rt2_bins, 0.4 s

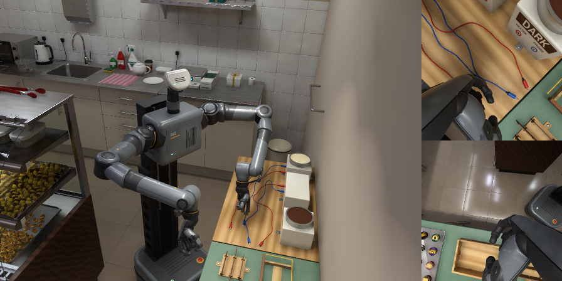R 605 -344 251, 81 -10 -58, -59 -20 -78, 13, tips 17 26 108, 26 67 109, 6 44 75, -13 40 67. L 494 73 123, 44 -72 -54, 15 -53 83, 13, tips 17 -26 107, 26 -66 109, 6 -44 75, -13 -40 67. Base. Camera 1265 -940 1254, -62 61 -49, 69 72 3

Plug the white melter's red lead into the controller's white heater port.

0 128 128 128 128 128 128 219 128 128 128 128 128 128 128 128 128 128 128 128 113 157 118 201 115 35 222 128 128 128 128 128 128 128 128 128 128 128 128 128 128 128
